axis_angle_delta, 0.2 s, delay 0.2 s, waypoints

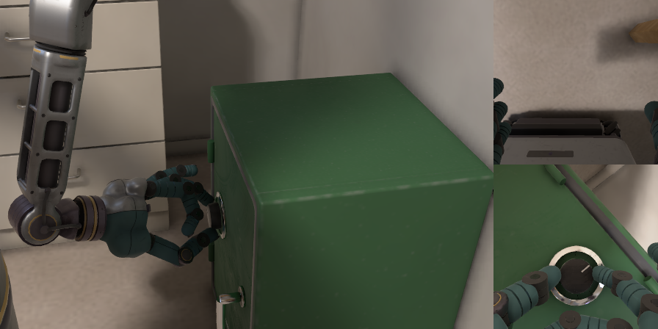R 53 -704 310, -44 -84 -33, 55 -54 63, 46, tips 0 -37 232, 37 117 235, 0 37 236, -37 -34 156. L 546 -76 376, 0 0 -100, 0 -100 0, 202, tips 0 120 232, 37 -117 234, 0 -117 234, -37 -117 234. Camera -555 145 1100, 43 -73 -53, -85 -53 3

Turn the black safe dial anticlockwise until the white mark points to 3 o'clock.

right position: 0.2 -0.1 0.0; rotation: 0.79 0.46 -0.40 0.7; gripper: 3.1; thumb: 0.0 1.4 -0.4; index: 0.0 0.0 0.0; middle: 0.0 -1.2 -0.2; ring: 0.0 0.0 0.1
left position: 0.0 0.0 0.0; rotation: -0.65 -0.73 0.20 0.1
